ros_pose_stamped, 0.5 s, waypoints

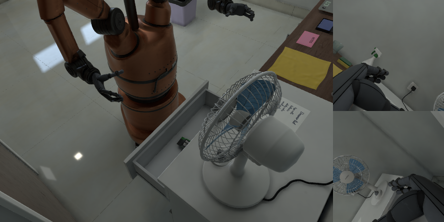R 325 -385 505, 79 61 12, 61 -74 -27, 81, tips 13 -10 103, 18 89 104, 3 90 105, -11 90 102. L 459 184 536, 48 -87 13, -87 -49 -7, 81, tips 13 10 103, 18 -89 104, 3 -89 105, -11 -90 102. Camera 867 -706 1094, -44 44 -78, 76 65 -7
right_pose: {position: {x: 0.3248, y: -0.3847, z: 0.5053}, orientation: {x: -0.652, y: -0.127, z: -0.668, w: 0.335}}
right_gripper: {position: 0.0806}
right_thumb: {thumb_x: 0.0125, thumb_y: -0.0103, thumb_z: 0.1033}
right_index: {index_x: 0.0178, index_y: 0.0890, index_z: 0.1043}
right_middle: {middle_x: 0.0033, middle_y: 0.0896, middle_z: 0.1053}
right_ring: {ring_x: -0.0106, ring_y: 0.0899, ring_z: 0.1022}
left_pose: {position: {x: 0.4587, y: 0.1844, z: 0.5359}, orientation: {x: 0.556, y: -0.355, z: 0.661, w: 0.358}}
left_gripper: {position: 0.0806}
left_thumb: {thumb_x: 0.0126, thumb_y: 0.0103, thumb_z: 0.1033}
left_index: {index_x: 0.0178, index_y: -0.0890, index_z: 0.1043}
left_middle: {middle_x: 0.0033, middle_y: -0.0895, middle_z: 0.1053}
left_ring: {ring_x: -0.0106, ring_y: -0.0901, ring_z: 0.1021}

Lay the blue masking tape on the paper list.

right_pose: {position: {x: 0.3245, y: -0.3851, z: 0.4653}, orientation: {x: -0.652, y: -0.127, z: -0.668, w: 0.336}}
left_pose: {position: {x: 0.4585, y: 0.1849, z: 0.4961}, orientation: {x: 0.556, y: -0.355, z: 0.661, w: 0.358}}
